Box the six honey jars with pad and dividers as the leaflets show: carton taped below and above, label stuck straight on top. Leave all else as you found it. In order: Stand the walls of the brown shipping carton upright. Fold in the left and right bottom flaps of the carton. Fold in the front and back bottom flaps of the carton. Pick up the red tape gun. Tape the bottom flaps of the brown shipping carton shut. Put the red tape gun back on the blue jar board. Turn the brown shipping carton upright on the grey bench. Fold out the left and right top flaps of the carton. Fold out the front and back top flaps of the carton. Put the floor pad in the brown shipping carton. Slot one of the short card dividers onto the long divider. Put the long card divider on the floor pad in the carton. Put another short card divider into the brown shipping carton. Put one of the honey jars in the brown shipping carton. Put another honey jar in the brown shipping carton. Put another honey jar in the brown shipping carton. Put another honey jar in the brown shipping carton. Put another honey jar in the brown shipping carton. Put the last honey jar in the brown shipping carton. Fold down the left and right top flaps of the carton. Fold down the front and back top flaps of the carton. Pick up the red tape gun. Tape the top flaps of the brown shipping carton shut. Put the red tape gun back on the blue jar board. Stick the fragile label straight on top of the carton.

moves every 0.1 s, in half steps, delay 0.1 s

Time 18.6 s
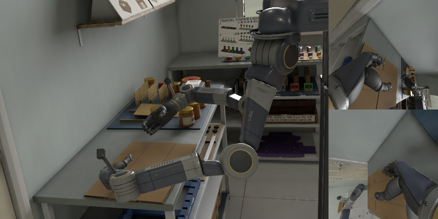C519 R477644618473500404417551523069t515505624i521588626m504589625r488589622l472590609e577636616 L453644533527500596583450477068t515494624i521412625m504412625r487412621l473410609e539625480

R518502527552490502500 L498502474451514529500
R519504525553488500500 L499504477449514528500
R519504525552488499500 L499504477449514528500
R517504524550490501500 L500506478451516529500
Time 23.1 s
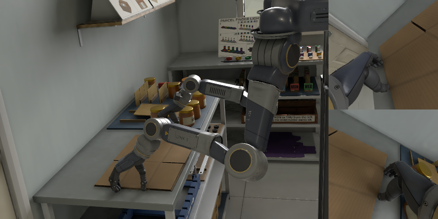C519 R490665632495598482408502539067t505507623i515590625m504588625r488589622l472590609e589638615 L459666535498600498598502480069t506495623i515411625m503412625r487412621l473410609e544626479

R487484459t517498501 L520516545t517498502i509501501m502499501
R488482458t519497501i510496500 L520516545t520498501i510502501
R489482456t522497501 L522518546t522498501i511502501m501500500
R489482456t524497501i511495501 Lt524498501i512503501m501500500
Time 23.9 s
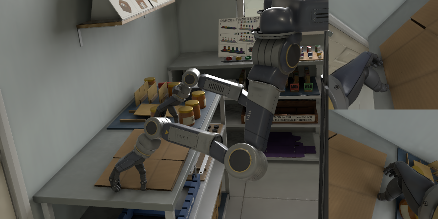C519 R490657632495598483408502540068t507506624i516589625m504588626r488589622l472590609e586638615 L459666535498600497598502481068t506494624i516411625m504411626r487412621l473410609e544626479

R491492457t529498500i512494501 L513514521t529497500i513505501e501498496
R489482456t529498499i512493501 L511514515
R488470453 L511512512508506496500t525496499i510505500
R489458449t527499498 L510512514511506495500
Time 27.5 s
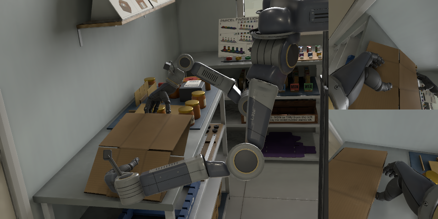C519 R483637612490582444410517541068t514505624i521588626m505588626r488589622l472590609e575635616 L458645531530502595583451475068t515495624i521412625m504412625r488412621l473409609e543623475

R505516513448512501500
R504518512448512501500t501501500
R505518511448512501500
R506518509448512501500
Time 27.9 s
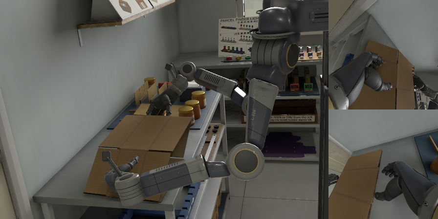C519 R483640614483554418414532539067t514506624i521588626m505588626r488589622l472590609e580636616 L458645531530500595583450474068t515495624i521412625m504412625r488412621l473409609e543623475

R506520509447512500500t502500500
R505518511446514502500
R506518509448514501500t500499500
R505518506453512502500
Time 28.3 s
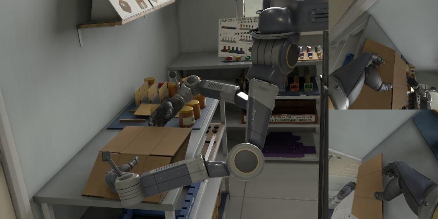C519 R484643615474517405417546531067t516506624i521588626m505588626r488589622l472590609e584637615 L458645531530500595583450474068t515495624i521412625m504412625r488412621l473409609e543623475

R505512503470506501500
hold
hold
hold
hold
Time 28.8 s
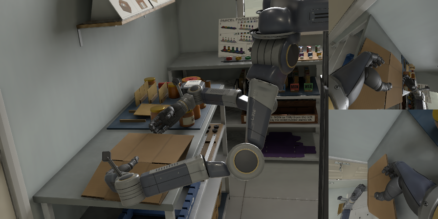C519 R484645616470500405418551526068t515505624i521588626m505588626r488589622l472590609e586638614 L458645531530500595583450474068t515495624i521412625m504412625r488412621l473409609e543623475

R505500511523496499500 L496500492479506513500
R507502522546490497500 L491502482460512523500
R509502530552488495500 L489502478454514529500
R509504530552488495500 L489504480452514531500e484470470
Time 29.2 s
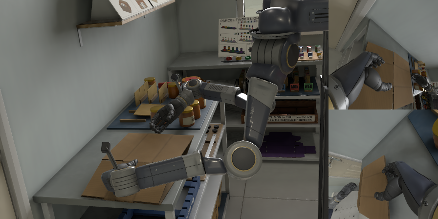C519 R485646619475521406417546532068t515505624i521588626m505588626r488589622l472590609e585637615 L456646528534522591587456478068t515495624i521412625m504412625r488412621l473409609e541621473

R508502527554488496500 L491502482452514528500
R509502526554488496500 L489502480452514528500
R507502524553488497500 L491504482454514529500
R509506523553488497500 L492504483454514529500
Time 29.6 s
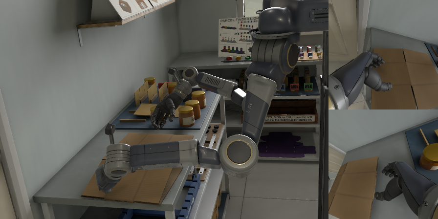C519 R487648626484558420415534541068t515505624i521588626m505588626r488589622l472590609e581636617 L453649523534560572593469482068t515495624i521412625m504412625r488412621l473409609e538615467

R509506523554488496500 L491504484454514529500
R509504523552488495500 L491504484454514529500e496480481
R509506523551490496500 L491506484454512529500e498480482
R508508520553490497500 L493508485454512529500e499484487
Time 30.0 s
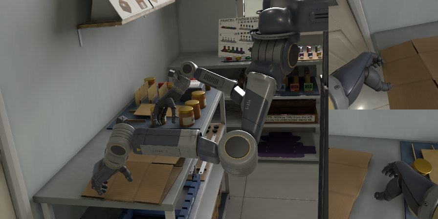C519 R489651632493586449413519545068t515505624i521588626m505588626r488589622l472590609e580636618 L451651517523588542597484481068t515495624i521412625m504412625r488412621l473409609e537611463

R508508520554488496500 L496510485454514529500e500490490
R511510520552488495500 L496512485458512527500e500494493
R509514516544490496500 L496518492466510521500
R505516511536492498500 L498524499475508515500
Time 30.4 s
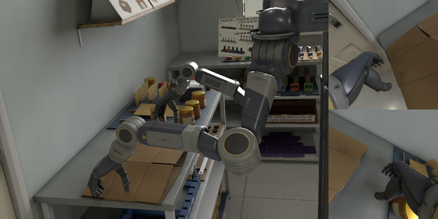C519 R491654638499599486409505541068t515505624i521588626m505588626r488589622l472590609e582637617 L448655513506599510597497475068t515495624i521412625m504412625r488412621l473409609e537608460

R502522504526494498500 L504534505484504509500
R501526496513496499500 L504538508
R498528492504500501500 L507536512499500502500
R500530490 L509530516
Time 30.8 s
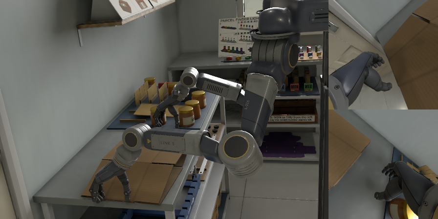C519 R491659638501600502408500538068t515505624i521588626m505588626r488589622l472590609e585638616 L448662513501600500596499472068t515495624i521412625m504412625r488412621l473409609e538611462

R502518494500500500500 L512518528
L516504537
L518498541e492506512
L518498541500498500500e491504513
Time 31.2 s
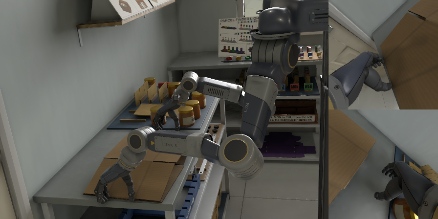C519 R491662637501600502408500539068t515505624i521588626m505588626r488589622l472590609e587638615 L450666520500600500596500472068t515495624i521412625m504412625r488412621l473409609e539614465

L516498540
L516500540500498500500
L517500543
L516498540
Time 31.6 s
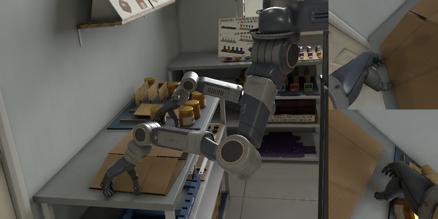C519 R491662637501600502408500539068t515505624i521588626m505588626r488589622l472590609e587638615 L454666529500600500597500474068t515495624i521412625m504412625r488412621l473409609e538616468

L513500531
R501500498 L510504521t500499500
R499500494 L507508512500498500500
R498498489 L504512505m501499500
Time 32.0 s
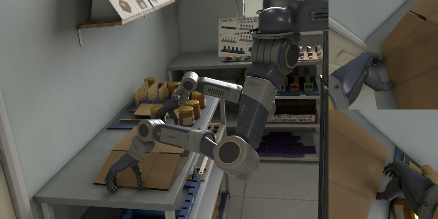C519 R490662637501600502408500539068t515505624i521588626m505588626r488589622l472590609e587638615 L456666535500600500597500474068t515495624i521412625m503413625r488412621l473409609e537618472

R496494488503500499500 L504512505m501499501
R495488487506500499500 L505512506
R494478484509500497500 L505510506
R495470482512500496500t501500500 L507510507t502499500m501498501
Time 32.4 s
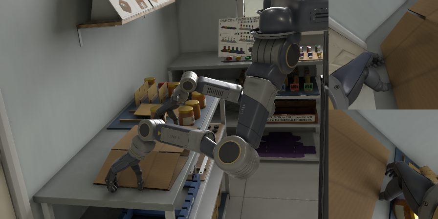C519 R490660635501600505408499539068t514505624i521588626m505588626r488589622l472590609e586637615 L456666535499600500597500475068t513495624i521412625m504413625r488412621l473409609e537618472

R495466479513500495500 L505510506
R494464477516498494500 L505508506504502498500t504499501i501500501
R494462474516498494500t504500501 L505508503508502496500e499496494
R492462473516498494500 L505506503511502495500
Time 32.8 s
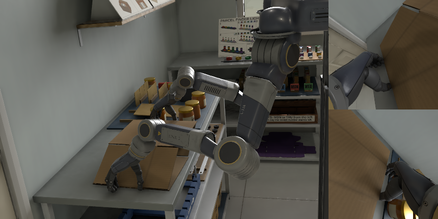C519 R489652632505599516408498539068t513506624i520588626m505588626r488589622l472590609e581636616 L456666535500600501597501475068t513495624i520412626m504412625r488412621l473409609e537618472

R491462470516498494500 L505506503513502495500t505499500
R490462464516498494500t504500500 L503506502517502492500m500498501
R488462460516500494500t503507500i501497500m500498500 L504504501521502490500t506499500
R487464455516500494500t503515499i501493500m500496499 L504502501521500490500m500497502
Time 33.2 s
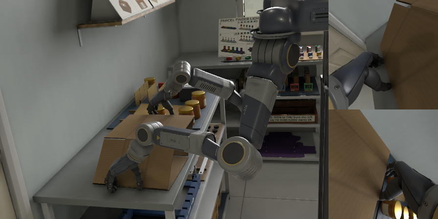C519 R487643626509596528408497539068t513505625i520588626m505588626r488589622l472590609e574634615 L456666535503599511597500474068t513494624i520412626m504413625r488412621l473409609e539618470

R485464451517498492500t503519499i501490500m500495499 L503504502515500493500i502501499
R487468452517498492500t503510500i501494500m500498500 L504506505506502495500t506499500
R493482468513500495500t502499500i501499500m500501500
Rt501493500i501502500m499502500
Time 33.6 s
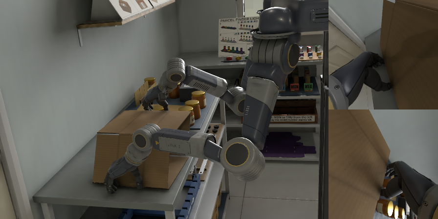C519 R484635618513591539408496539048t514520624i520582625m505584625r488589622l472590609e564630613 L456665534505598519597500474067t514494624i521412625m504413625r488412621l473409609e540618469

Rt501492500i501502500m499502500 Lt506500500m500496501
Rt502493500i501502500m500502500
R501502496t502493500i501503500 L505506506503500495500
R493494476 L505504503517500490500i500501501m500496501
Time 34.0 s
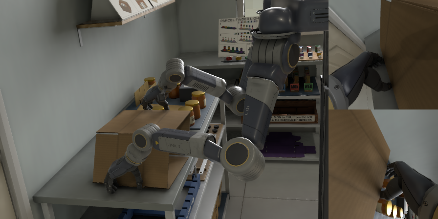C519 R484635617513591540408496539057t513513624i520584625m504586625r488589622l472590609e562629612 L456665534505598519597500474068t515494624i522412625m504412625r488412621l473409609e540618469

R486486454m500501500 L504500501532500485500
R483484443t502496500 L501498498540500484500
R485486441 L501496496540500484500r500500501
R485492441i501501500 L502496494543502483500m500502500
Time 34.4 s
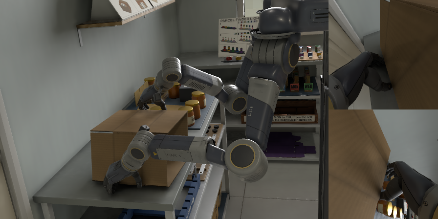C519 R480631608513591540408496539063t513509624i520587625m504587625r488589622l472590609e557626609 L455664534513590541597498474069t516495624i521412626m504409626r488412621l473409609e543619468

R482496442 L500494493543500483500m500503499
R483502440 L500492490540500484500t503500501i500499500
R481506439 L498492489539500485500t502500501e492502509
R481510439 L496492485535500488500
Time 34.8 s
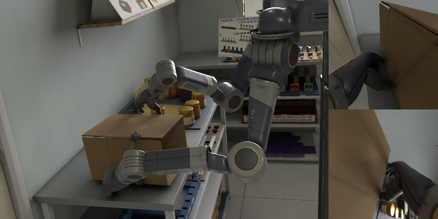C519 R476631594514590540408497539065t514507624i521587625m504587625r488589622l472590609e552621603 L455662532523572566596495472068t518495625i522412626m504412625r488411622l473409609e544621471

R482512442499498502500 L495492482530500489500t501499500
R486516447 L496492481526500491500
R488520450 L496492481523500491500t501500500
R487522455 L495494479519498494500
